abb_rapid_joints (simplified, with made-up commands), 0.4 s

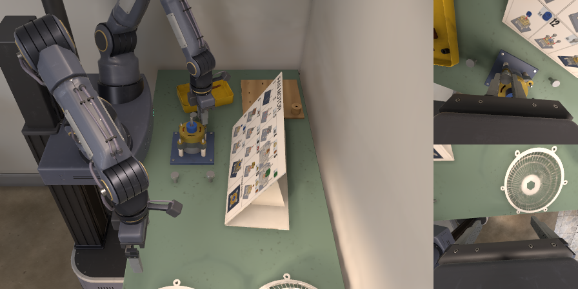R joints 21 1 -37 101 -11 62 -53, 231 -542 256, 0 0 -100, 0 -100 0, 110. L joints -42 42 -12 116 -16 34 68, 351 18 115, 0 0 -100, 38 -92 0, 24. Torso joints 580. Base. Camera 402 -1026 1086, 0 69 -73, 100 0 0
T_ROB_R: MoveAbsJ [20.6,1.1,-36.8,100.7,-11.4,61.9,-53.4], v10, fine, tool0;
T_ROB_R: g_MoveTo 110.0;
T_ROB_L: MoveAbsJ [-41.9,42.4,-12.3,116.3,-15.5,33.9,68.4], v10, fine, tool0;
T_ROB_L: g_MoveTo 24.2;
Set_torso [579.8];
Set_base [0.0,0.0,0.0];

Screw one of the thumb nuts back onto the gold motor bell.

T_ROB_R: MoveAbsJ [20.7,1.2,-36.8,100.7,-11.3,61.8,-53.5], v10, fine, tool0;
T_ROB_L: MoveAbsJ [-30.4,41.8,1.7,116.0,-30.7,37.3,25.7], v150, fine, tool0;
T_ROB_L: g_MoveTo 0.3;
Set_base [0.1,0.2,0.0];
